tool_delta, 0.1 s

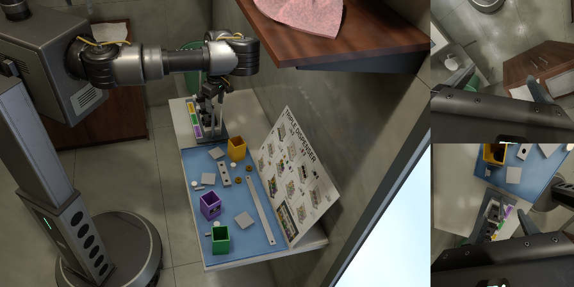R 7 887 1071, -2 100 2, -64 0 -77, 64. L -592 681 1483, 0 100 0, -88 0 47, 110. Camera 1941, 1 72 69, 100 -1 0

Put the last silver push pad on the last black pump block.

R550504514500502530500 L500499500500500500500
